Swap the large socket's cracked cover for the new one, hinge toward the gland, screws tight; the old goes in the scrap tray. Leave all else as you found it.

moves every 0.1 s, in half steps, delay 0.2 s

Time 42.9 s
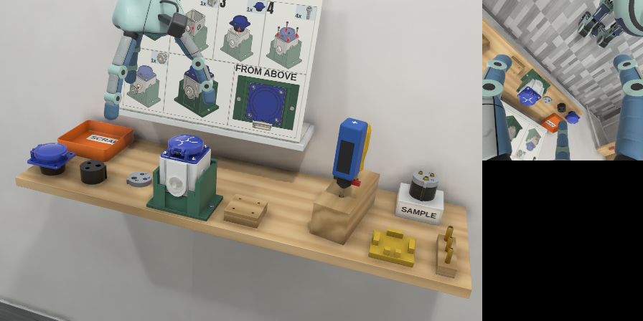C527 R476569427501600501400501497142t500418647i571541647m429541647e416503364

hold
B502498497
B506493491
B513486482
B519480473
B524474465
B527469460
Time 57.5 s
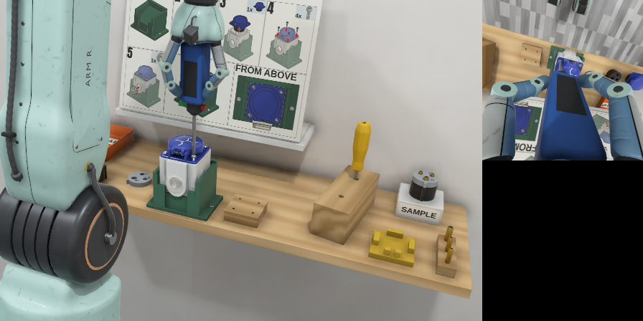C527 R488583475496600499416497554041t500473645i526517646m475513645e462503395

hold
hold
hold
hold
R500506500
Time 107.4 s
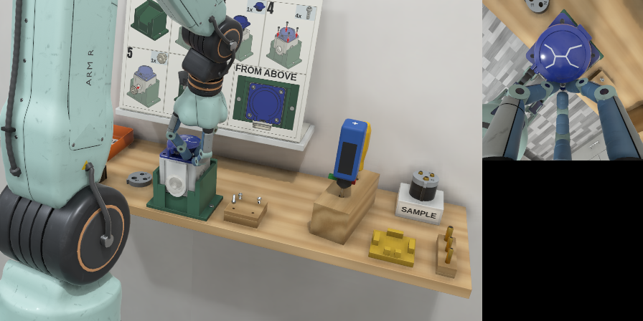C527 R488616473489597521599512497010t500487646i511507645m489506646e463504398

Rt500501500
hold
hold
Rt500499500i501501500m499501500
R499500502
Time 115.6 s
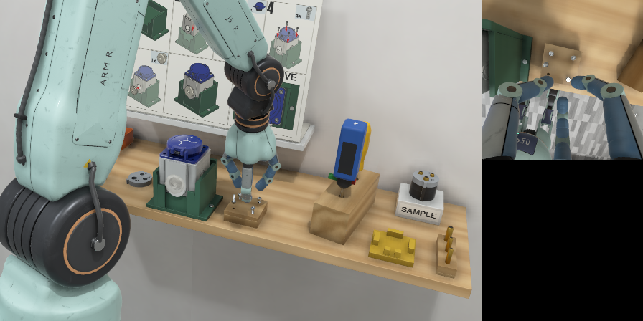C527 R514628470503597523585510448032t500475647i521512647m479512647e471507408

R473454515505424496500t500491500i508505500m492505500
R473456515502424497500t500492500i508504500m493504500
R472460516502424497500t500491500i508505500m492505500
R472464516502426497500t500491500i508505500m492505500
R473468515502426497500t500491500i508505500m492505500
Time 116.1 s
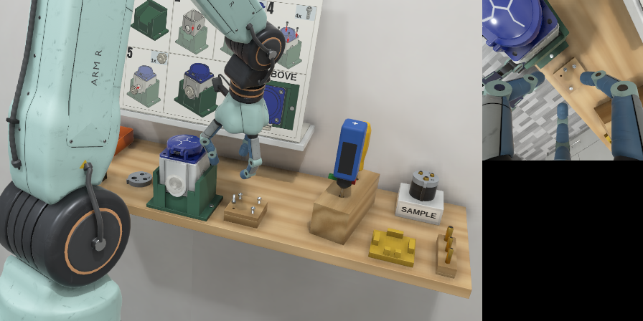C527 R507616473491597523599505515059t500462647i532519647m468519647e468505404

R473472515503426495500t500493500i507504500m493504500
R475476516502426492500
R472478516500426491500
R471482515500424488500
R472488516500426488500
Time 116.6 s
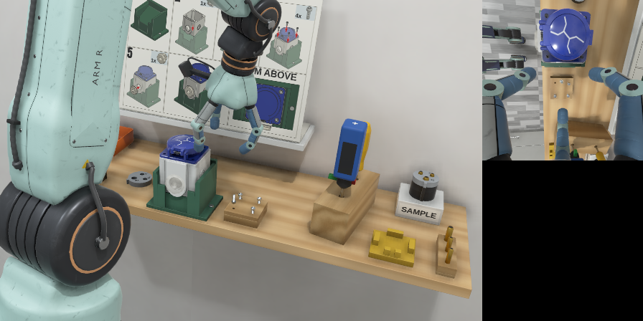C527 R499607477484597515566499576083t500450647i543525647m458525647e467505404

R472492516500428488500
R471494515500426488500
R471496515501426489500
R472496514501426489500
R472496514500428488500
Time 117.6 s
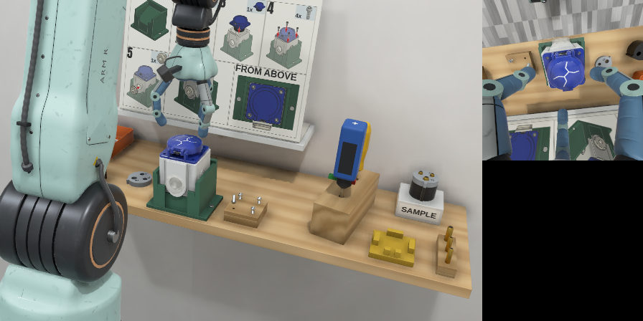C527 R484603485499600500439499579084t500450647i543525647m457525647e465506407

hold
hold
R500512500
R500524500
R502538501
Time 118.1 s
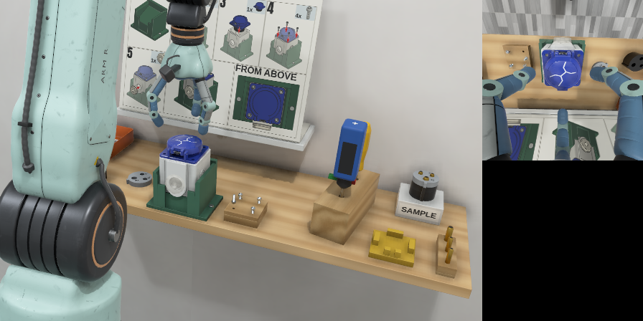C527 R483603485500600500431500572084t500450647i543525647m457525647e465506408

R502544501
R500540500
R500528500
R500514500
hold
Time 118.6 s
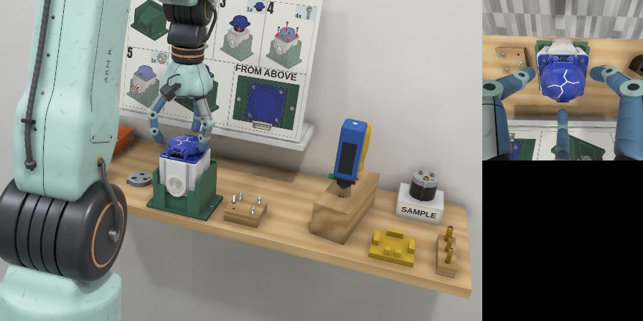C527 R483612485500600500431500572084t500450647i543525647m457525647e466507412

hold
Rt500506500i495497500m505497500
Rt500512500i490494500m510494500
Rt500512500i490494500m510494500
Rt500504499i496497499m504497499
Rt500511497i485491496m514492496
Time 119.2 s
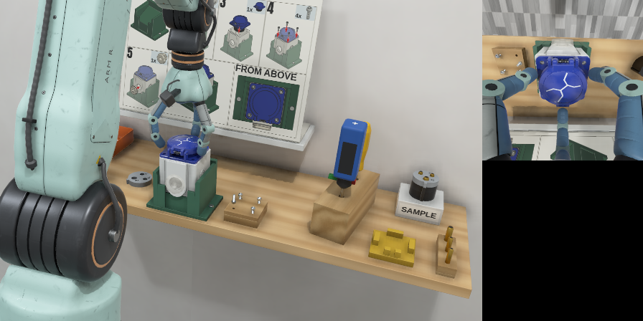C527 R483614485500600500431500572075t500455647i540523647m460523647e466508413

Rt500522493i473483489m526485490
Rt500528490i466480485m533482486
Ri467480485m531482486
Rm530483487
Rt500525491i468480486
Rt500525492i469480487m529483488
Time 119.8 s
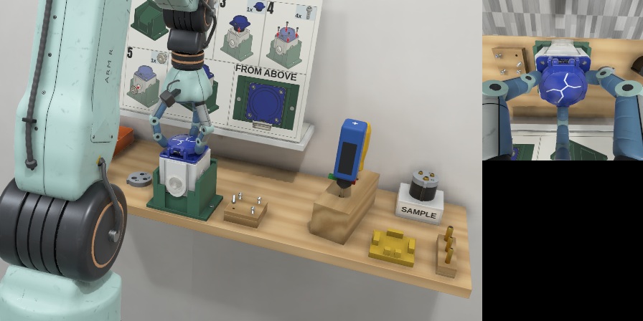C527 R483614485500600500431500572063t500461646i535521646m467519646e466508413

R500498500t500524492
R500486500
R500470500
R500452500
R494444503
R471456518500502500500i470479487m528484488
R444476537
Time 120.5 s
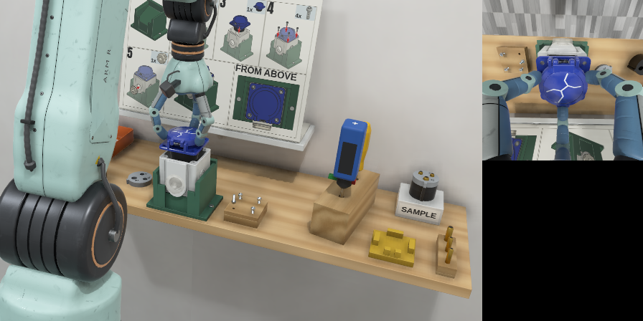C527 R483608485500600500431500572064t500461646i535521646m467519646e465507410

R424496549
R414508555
R412516554
R410518553
R410520550
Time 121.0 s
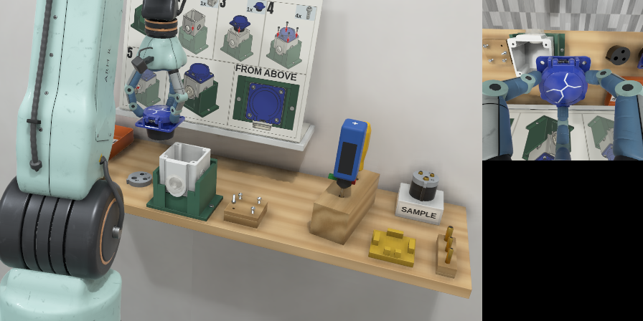C527 R468603495500600500432500573064t500460646i536521646m467520646e463508415

R409524547
R407528542502502501500
R406532541
R411532544
R418532552
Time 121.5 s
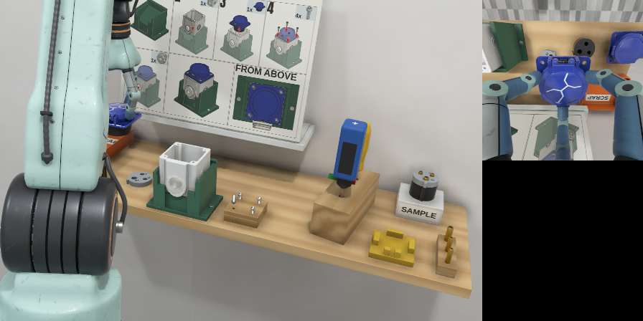C527 R443609508501600500432501574063t500460646i536521646m467520646e457515429

R431532569i470478486
R450530584
R468526592
R480522592
R490514570
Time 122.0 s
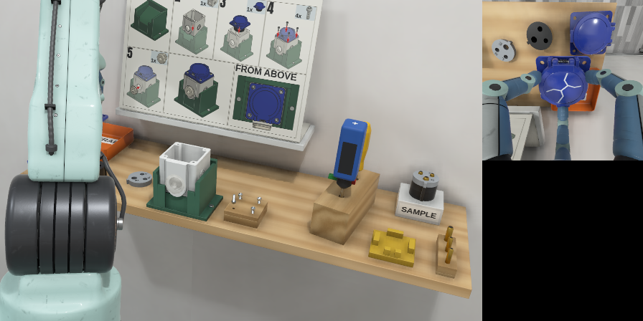C527 R423617524500600500433500574063t500460646i536521646m467520646e447528445

R497508546
R501504523
hold
hold
R500498500
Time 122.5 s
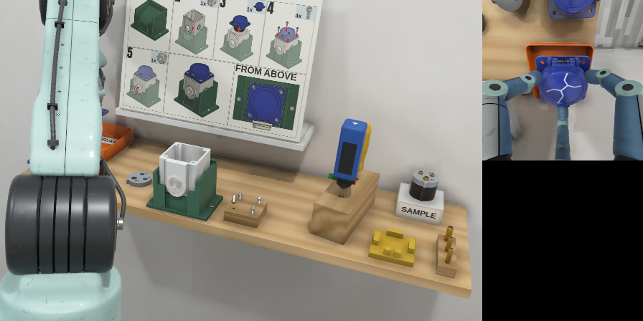C527 R419620541500600500433500574063t500460646i536521646m467520646e442544458

R499502502
R493514508500502500500
R490530513499502502500
R491552511
R495566509t500525492i469477486m528483488
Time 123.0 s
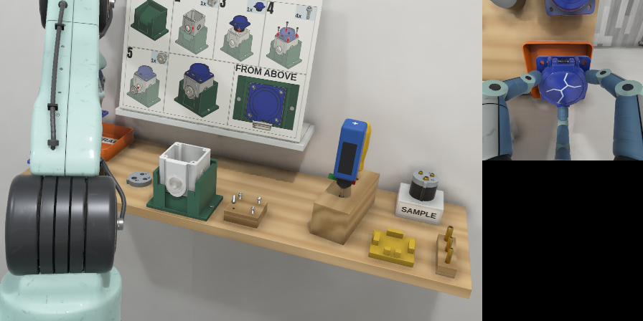C527 R419623542500600500433500574063t500460646i536521646m467520646e442545459

R498554503
R500532500
hold
R501502498
R500502500
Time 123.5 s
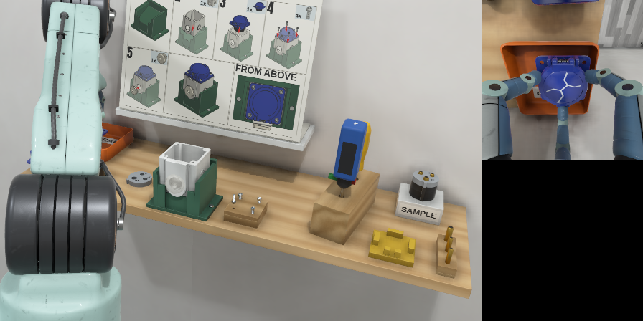C527 R418635543499600500433500574063t500460646i536520646m467519646e441551462

Ri470478486m527483488
Rt500519495i477483492m521487493
Rt500507499i492494499m507496499
Rt500499500i501501500m499501500
Rt500497500i502502500m497502500
Rt500496500i503502500m497502500
hold
Rm498501500
Rm497501500
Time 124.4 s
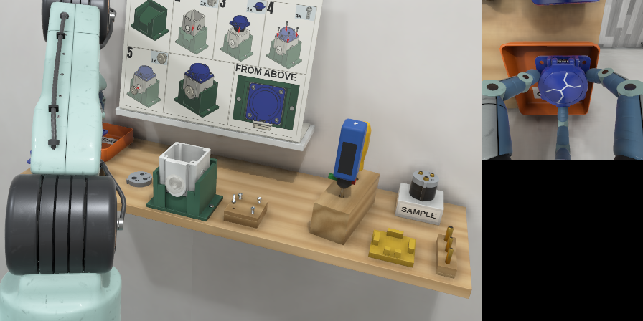C527 R418635543499600500433500574071t500456646i539522646m465521646e441552462

R500496500m497501500
R500482500t500499500
R499468497499504502500t500498500i501501500m497502500
R495462481500526500500
R490464465500548500500t500497500i502502500m496502500
R485476450500564500500
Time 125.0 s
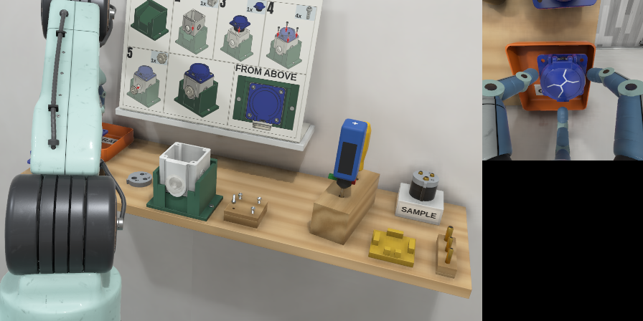C527 R417631543498600500436499577076t500454646i540523646m461523646e441550462

R482488442498576499500t500497500i503502500m497501500
R482494439499580497500
R482494439499580497500
R483496440498578499500
R482496442498580499500
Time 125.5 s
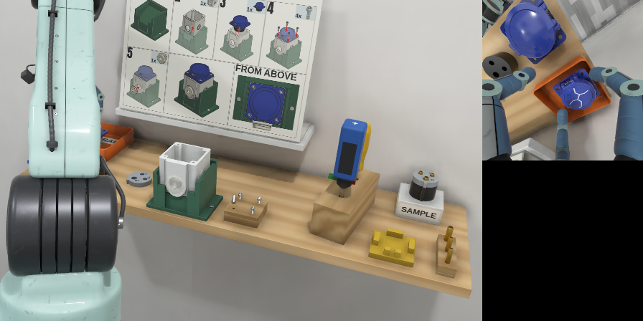C527 R413626528499600501496499600083t500450646i543525646m457525646e441536452

R482496442498580499500
R484494443498574499500
R488496456500558500500
R491498472500538500500
R497500489498518499500
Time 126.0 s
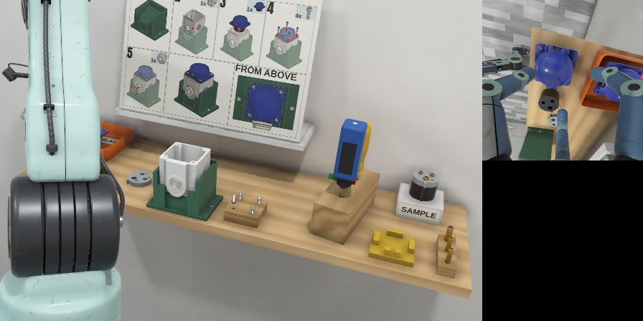C527 R409625513500600501562500579084t500450646i543525646m457525646e442526442

R500500496
R500500500
hold
R500502500
R500512500
R497522501
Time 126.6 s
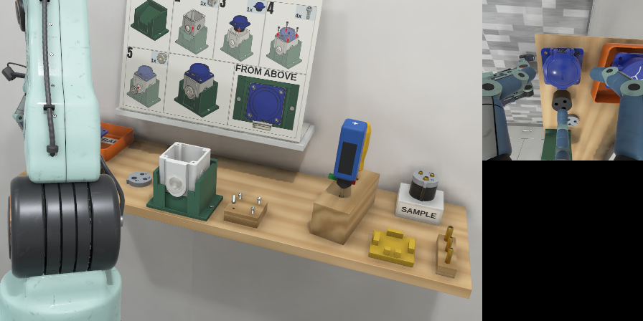C527 R408625510500600500571500570084t500450646i543525646m457525646e442524440

R497536501
R497544501502500501500
R498540499
R498528499
R500514500
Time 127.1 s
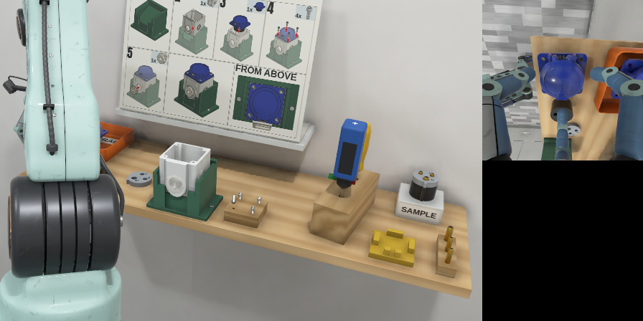C527 R407633510500600500571500570084t500450646i543525646m457525646e440527442

hold
hold
Rt500506500i495497500m505497500
Rt500512500i490494500m511494500
Rt500512500i490494500
Rt500503500i496497500m505498500
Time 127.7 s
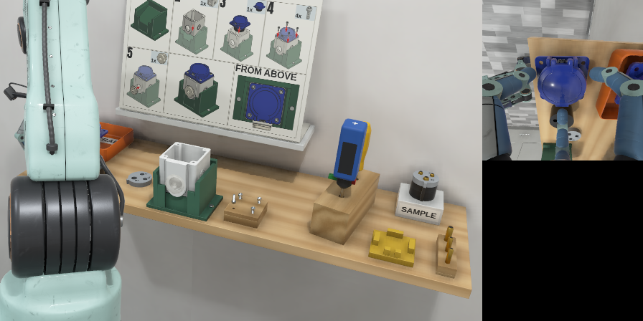C527 R407636510500600501571500570079t500453646i542524646m459524646e440528444

Rt500510498i486492497m513493497
Rt500520494i473484490m526485491
Rt500527491i467480485m532481486
hold
Ri468481486m530483487
Rt500525492i469481487
Rt500524492i470481487m529484488
R500498500
R500484500
R504470498500498500500
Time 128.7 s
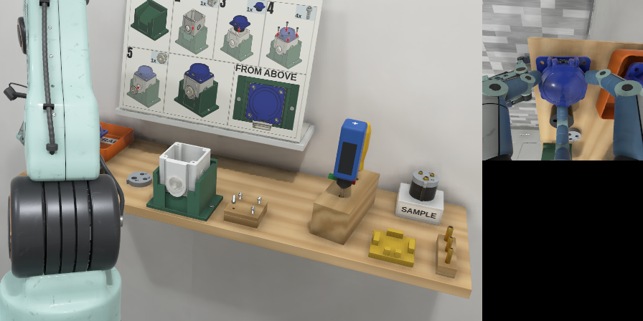C527 R407636510500600501571500570064t500460646i535521646m466519646e440528444

R523458492500488500500
R547452485499474502500
R569452479499460502500
R584456474500452500500
R589458472500448500500
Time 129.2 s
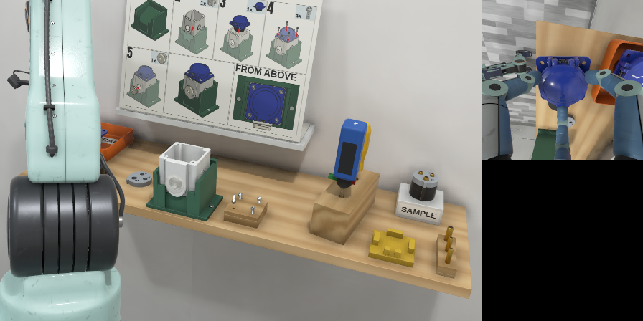C527 R414626508499600500561500579064t500460646i535521646m466519646e444523439

R589458472498448499500
R589456472498448499500
R587456471498448499500
R587458471500448500500
R589458472500448500500
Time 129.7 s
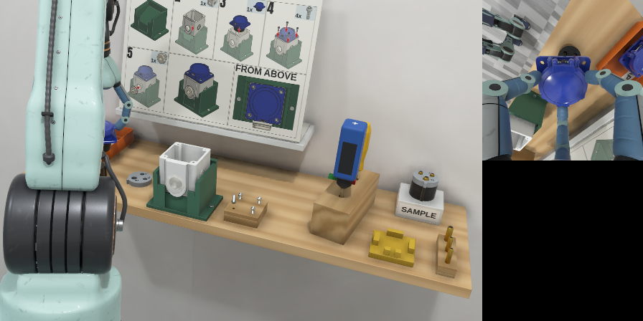C527 R438615501499600500517500599064t500460646i535521646m466519646e455514426

R592460472499448497500
R592464472499448497500t500523493i471481488m528484488
R592468472498446499500
R594470473500444500500
R592476472500446500500
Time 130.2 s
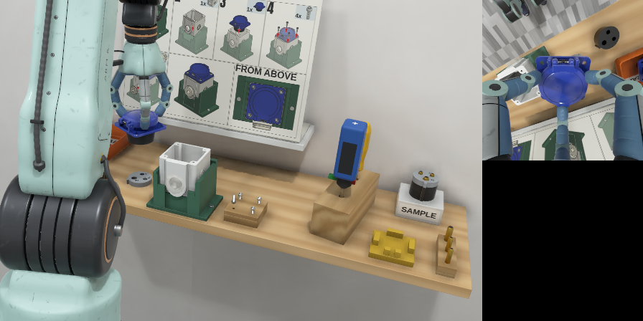C527 R463605493499600501468499595064t500460646i535521646m466519646e462508414

R584482474499452497500
R558500482499468497500
R525516493498486499500
R507516499
R502506501501498498500
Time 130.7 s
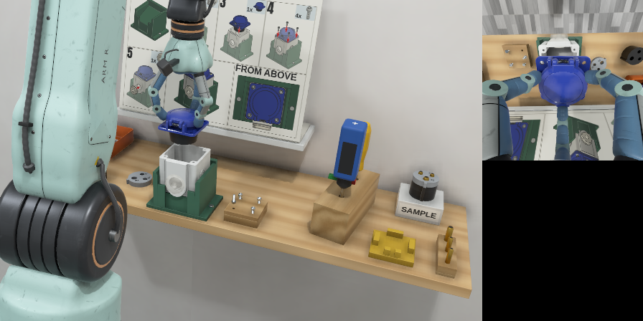C527 R483601487499600500434499575064t500460646i535521646m466519646e465506408

hold
Ri471480487
R500502500
R501514494
R500526488498502499500
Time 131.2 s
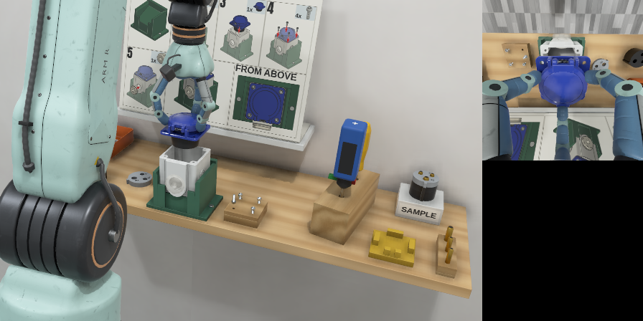C527 R483603487500600501432500574064t500460646i536521646m466519646e465506409

R500540491
R500548496
R501540498
R500524500
R500510500
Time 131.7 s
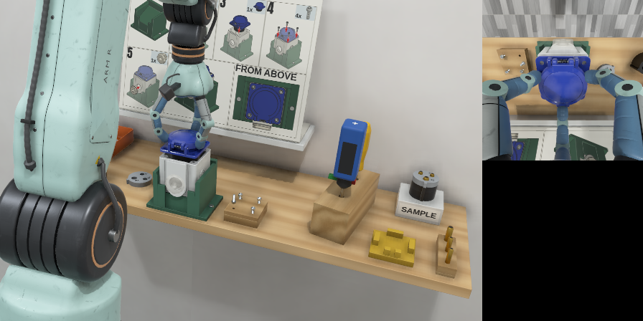C527 R484612485500600500433501574064t500460646i536520646m467519646e466507411

hold
hold
R500498500
R498496499
Rt500524492i470480487m528483488
hold
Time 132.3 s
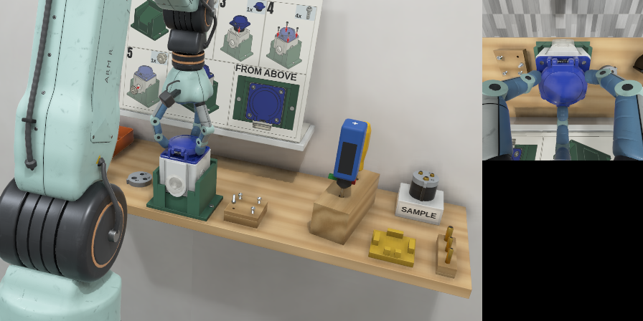C527 R484614485500600500433500574064t500460646i536520646m467519646e466508412

R501502498
R501504498
hold
hold
R501498503
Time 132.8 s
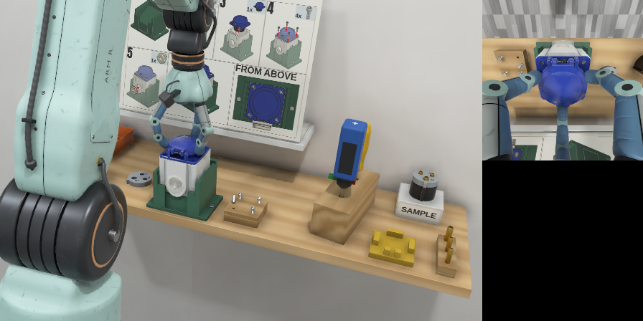C527 R483614485500600500433500574064t500460646i536520646m467519645e466508412

R501496503
hold
R500500500
R500502500
R500504500
Rt500525492i470479487m528483488
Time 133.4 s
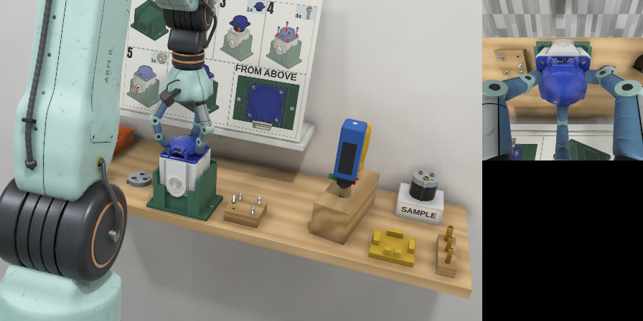C527 R484614485500600500433500574064t500460646i536520646m467519646e466508412

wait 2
Rt500513497i484489496m515491496
Rt500500499i499500500m501500500
Rt500498500i502501500m498501500
Rt500496500i503502500m497502500
Rm497502500
Ri502501500m498501500
Rm498501500
Rm498501500
R500492500
R500478500t500499501m498501501
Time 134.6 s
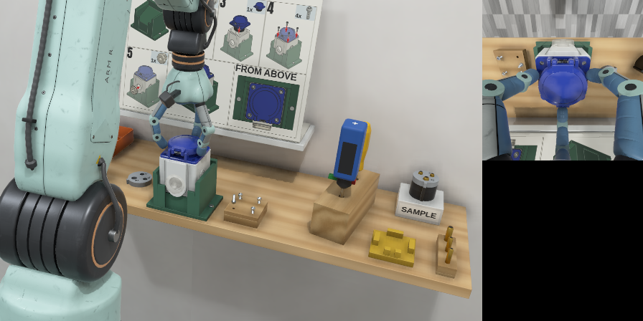C527 R484614485500600500433500574073t500455646i540523646m462521646e466508413

R514468499497500501500
R540464498494500503500
R569472496488500505500t500512500i490494500m510494500
R589492493485500505500
R592518492485500505500t500512500i490494500m511494500
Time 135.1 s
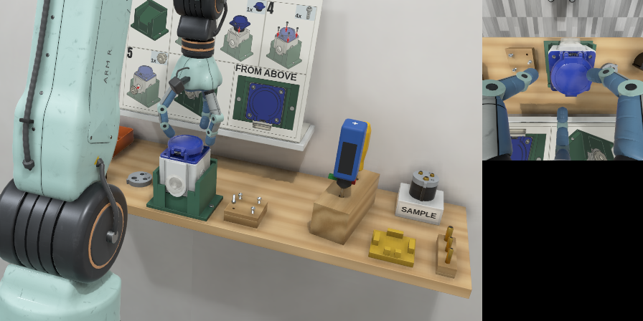C527 R489607485499600497433502574075t500454647i540523646m460523647e466507411

R585544493487500502500t500513500i490494500m511494500
R575562494490500501500t500512500i490494500m511494500
R567572495490500501500t500513500i490494500m511494500
R561578493490500501500i489494500m511494500
R554578494492500502500t500506500i494497500m505497500
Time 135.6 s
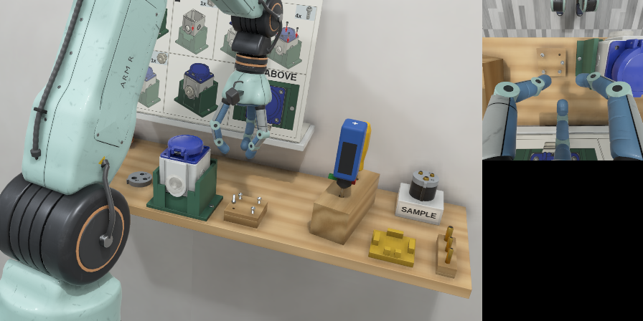C527 R512617482495599485433508574037t500475647i524513647m477513647e476514423

R537568496495500502500t500504500i495498500m505497500
R517550498t500503499i497499499m503498499
R503530499t500507497i491495496m509495496
R498512499t500501500i498499500m501500500
Rt500499501
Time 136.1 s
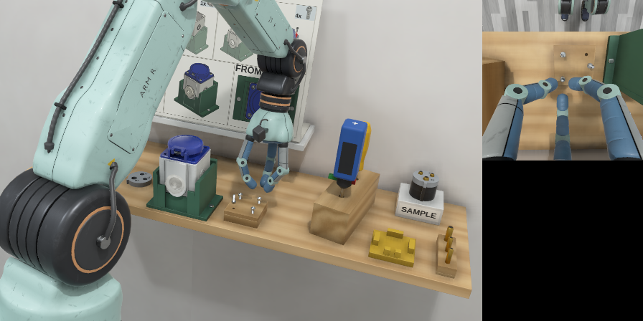C527 R522634481493598479433511573018t500484646i515509646m486508647e486524434

hold
hold
R500512500m499500500
R500524500
R500526500
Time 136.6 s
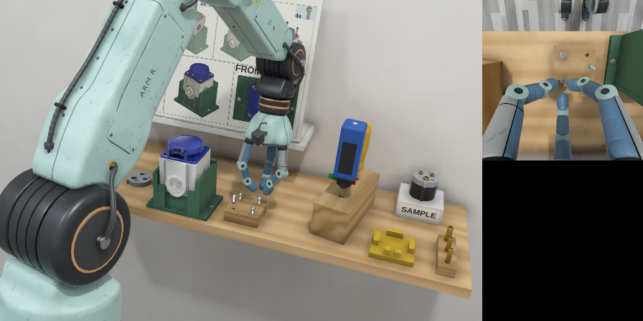C527 R522635481493598479433511573016t500484647i514508646m486508647e487524435

R500520500
R499512497
hold
R500500500
Rt500501500
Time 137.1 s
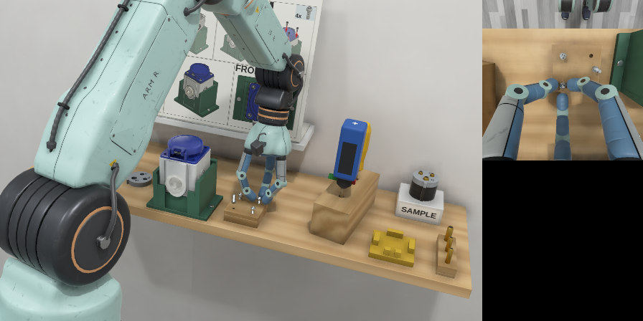C527 R522640481493598479433511573016t500484647i514508646m486508647e488526437

R500500500500498500500t500503499i497498499m503499499
Rt500502500i498499500m502499500
Rt500502499i497498499m503498499
Rt500503500i498499500m503498500
Rt500502499i498499499m502499499
hold
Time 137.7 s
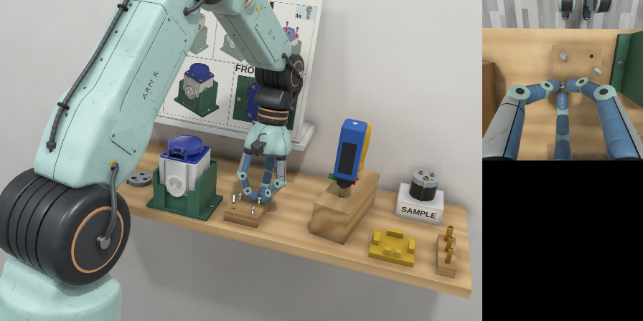C527 R522640481493598479432511573012t500486647i512507646m488507646e488526437

Rt500502499i498498499m502499499
hold
Rm501499500
hold
hold
